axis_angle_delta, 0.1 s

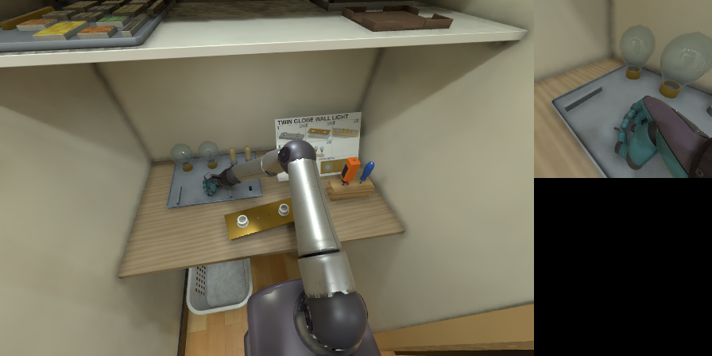R 638 342 843, -21 50 -84, 92 40 0, 0, tips 17 35 106, 19 54 108, 7 44 69, -10 40 62, -21 39 56. Base. Camera 21 143 1613, 65 -10 -75, -15 -99 0

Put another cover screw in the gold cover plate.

position: 0.0 0.0 0.0; gripper: 0.0; thumb: 0.0 0.2 0.0; index: 0.0 -0.2 -0.1; middle: 0.0 0.0 -0.2; ring: 0.0 0.1 -0.1; little: 0.0 0.1 -0.1
